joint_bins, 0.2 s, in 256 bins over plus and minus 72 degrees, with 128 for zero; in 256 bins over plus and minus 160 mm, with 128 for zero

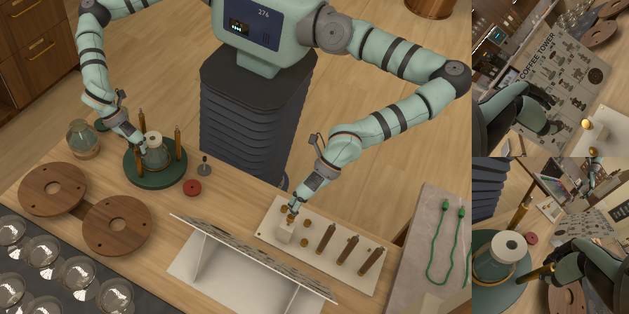R joints 60 52 -66 89 120 -62 -36, 472 -132 150, 0 -1 -100, 2 100 -1, 10, tips 12 28 105, 18 50 105, 3 51 105. L joints 37 98 -51 123 73 -44 54, 421 357 231, 0 0 -100, -98 21 0, 30, tips 10 -18 104, 17 -61 106, 3 -61 105. Torso joints 311. Base. Camera 1005 438 1115, -56 -26 -79, -51 85 8

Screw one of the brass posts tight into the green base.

130 136 119 146 83 152 190 0 128 128 128 128 128 128 128 128 128 128 128 128 128 128 128 128 95 128 128 128 128 128 128 128 128 128 128 128 128 128
